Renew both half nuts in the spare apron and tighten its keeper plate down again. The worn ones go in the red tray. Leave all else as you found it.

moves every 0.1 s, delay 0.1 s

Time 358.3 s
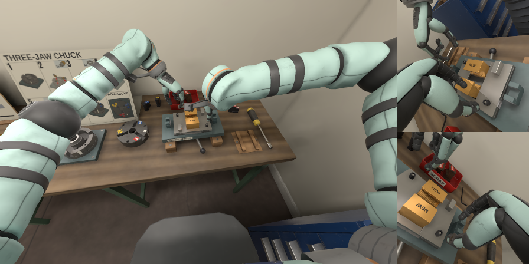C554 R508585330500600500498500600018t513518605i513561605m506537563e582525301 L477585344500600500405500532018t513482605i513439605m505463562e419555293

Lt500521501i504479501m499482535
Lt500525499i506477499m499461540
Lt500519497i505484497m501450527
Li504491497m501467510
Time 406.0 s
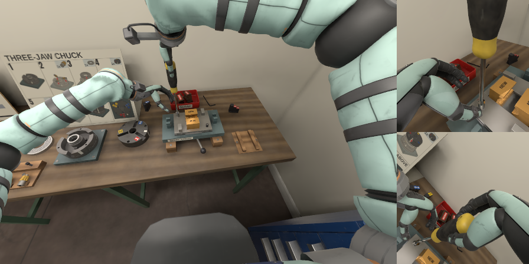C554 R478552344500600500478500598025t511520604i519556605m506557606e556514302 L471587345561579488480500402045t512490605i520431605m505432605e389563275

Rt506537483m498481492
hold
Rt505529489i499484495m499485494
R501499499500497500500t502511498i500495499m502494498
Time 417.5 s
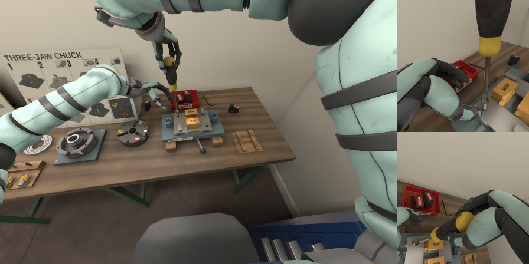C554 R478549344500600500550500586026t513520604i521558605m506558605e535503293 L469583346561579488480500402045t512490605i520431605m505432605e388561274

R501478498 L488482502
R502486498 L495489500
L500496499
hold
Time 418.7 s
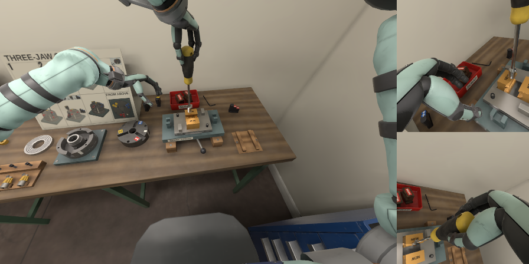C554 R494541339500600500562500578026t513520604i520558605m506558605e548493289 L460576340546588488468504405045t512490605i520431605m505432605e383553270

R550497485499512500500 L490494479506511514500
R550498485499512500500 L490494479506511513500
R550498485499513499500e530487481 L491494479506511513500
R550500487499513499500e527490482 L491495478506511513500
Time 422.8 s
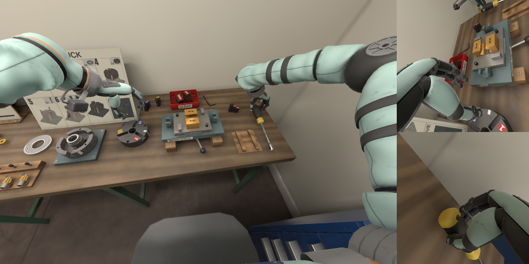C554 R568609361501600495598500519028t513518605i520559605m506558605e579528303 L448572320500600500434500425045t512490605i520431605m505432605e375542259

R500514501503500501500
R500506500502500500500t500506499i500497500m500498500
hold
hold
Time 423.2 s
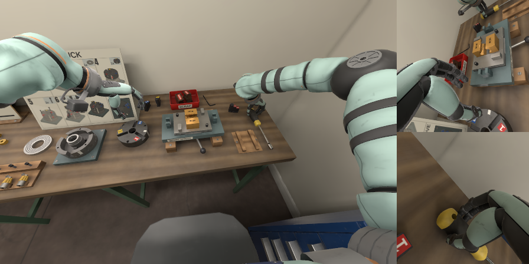C554 R568616363500600499598500519028t513518605i520559605m506558605e578532304 L448572320500600500434500425045t512490605i520431605m505432605e375542259

hold
hold
hold
R501498499500499500500t500503500i500499500m500498500
R500498499500498500500t501500500i500501500m500499500
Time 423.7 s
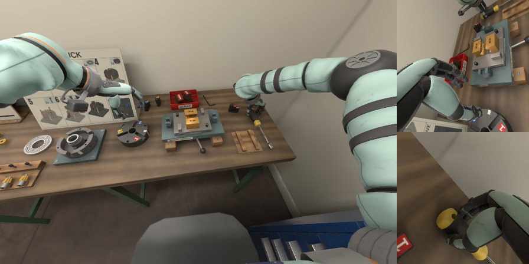C554 R568616363500600500598500520029t512518605i520559606m506559606e578532304 L448572320500600500434500425045t512490605i520431605m505432605e375542259

Rt500499500m500501500
R500498498500501500500t500498500i500502500m500502500
R501497499500502500500t500498500i500502500m500503500
R501496499t500497500i500503500m500503500
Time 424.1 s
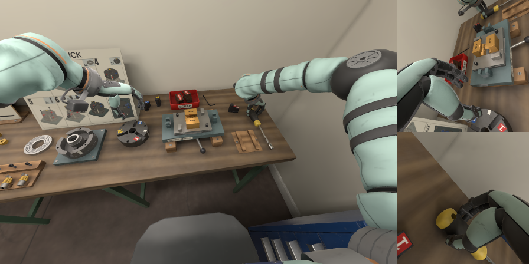C554 R568616363500600499598500520032t513516605i520560606m506560606e578532304 L448572320500600500434500425045t512490605i520431605m505432605e375542259

R500491499t500492500i500509500m500509500
R500484499t500491500i500511500m500510500
R501480498t500494499m499508499
R501477498i500504499
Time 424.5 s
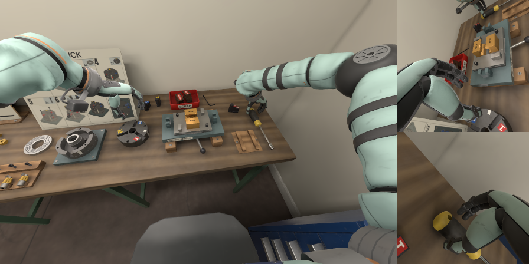C554 R568611363500600499598500519048t513508605i520570606m506569606e579530303 L448572320500600500434500425045t512490605i520431605m505432605e375542259

R500473499t500499500
R500469499
R501463499
R500459499
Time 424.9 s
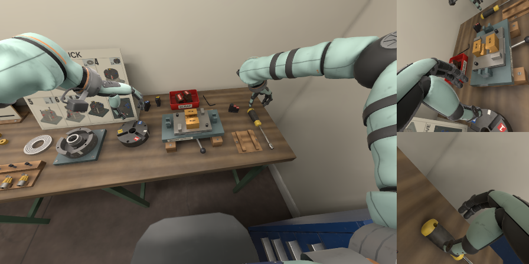C554 R568599363500600500598500519052t512507604i520572605m505571605e580523301 L448572320500600500434500425045t512490605i520431605m505432605e375542259

R500461498
R500467498500500500500
R501476499
R501485499
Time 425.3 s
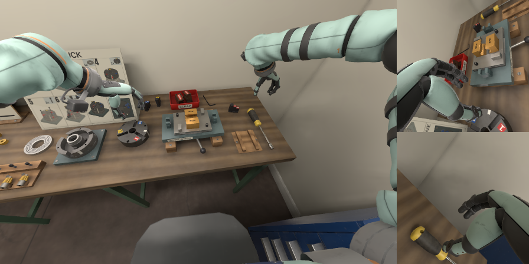C554 R568584363500600500598500520052t512507605i520572605m505571605e582515298 L448572320500600500434500425045t512490605i520431605m505432605e375542259

R500492499
hold
hold
R501499499
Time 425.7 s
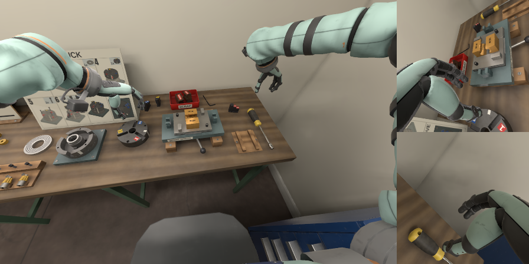C554 R568581363500600500598500519052t512507605i520572605m505571605e582513297 L448572320500600500434500425045t512490605i520431605m505432605e375542259

hold
hold
hold
hold
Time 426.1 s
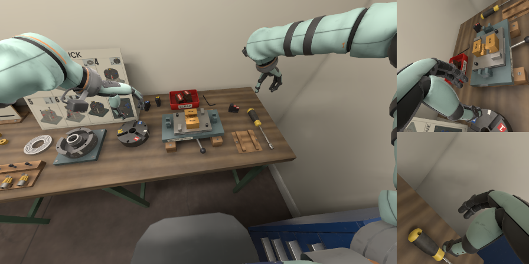C554 R568581363500600500598500519052t512507605i520572605m505571605e582513297 L448572320500600500434500425045t512490605i520431605m505432605e375542259

hold
hold
hold
hold
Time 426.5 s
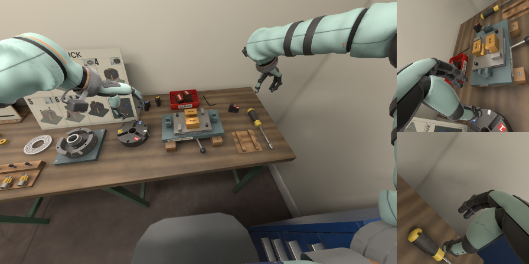C554 R568581363500600500598500519052t512507605i520572605m505571605e582513297 L448572320500600500434500425045t512490605i520431605m505432605e375542259

done
